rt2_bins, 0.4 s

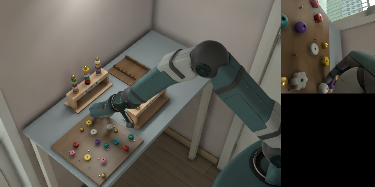R 645 231 24, 39 -27 -88, 58 82 0, 15, tips 15 26 125, 15 68 126, 6 43 74. Base. Camera -91 673 1090, 51 -44 -74, -64 -76 2

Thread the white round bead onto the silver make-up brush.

0 128 128 128 128 128 128 255 128 135 128 129 119 128 128 128 128 128 128 128
